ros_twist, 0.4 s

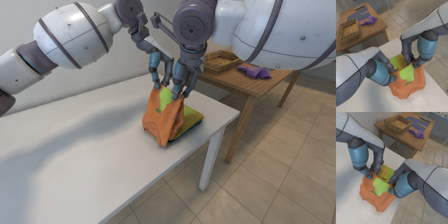R 712 24 993, -7 33 -94, 84 -49 -23, 2, tips 21 48 153, 31 70 155, 6 72 155. L 776 94 997, -33 1 -94, -63 74 23, 3, tips 25 -47 153, 29 -71 155, 6 -69 154. Base. Head 6 36. Camera 266 10 1240, 80 9 -59, 11 -99 0

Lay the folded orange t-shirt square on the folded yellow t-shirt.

right_twist: {linear: {x: 0.034, y: -0.029, z: -0.035}, angular: {x: 0.08, y: 0.10, z: 0.01}}
right_gripper: {position: 0.000}
right_thumb: {thumb_x: 0.000, thumb_y: 0.000, thumb_z: 0.000}
right_index: {index_x: 0.000, index_y: 0.000, index_z: 0.000}
right_middle: {middle_x: 0.000, middle_y: 0.000, middle_z: 0.000}
left_twist: {linear: {x: 0.035, y: -0.030, z: -0.036}, angular: {x: 0.08, y: 0.09, z: 0.00}}
left_gripper: {position: 0.000}
left_thumb: {thumb_x: 0.000, thumb_y: 0.000, thumb_z: 0.000}
left_index: {index_x: 0.000, index_y: 0.000, index_z: 0.000}
left_middle: {middle_x: 0.000, middle_y: 0.000, middle_z: 0.000}
cmd_vel: {linear: {x: 0.000, y: 0.000}, angular: {z: 0.000}}
head: {pan: 0.00, tilt: 0.00}
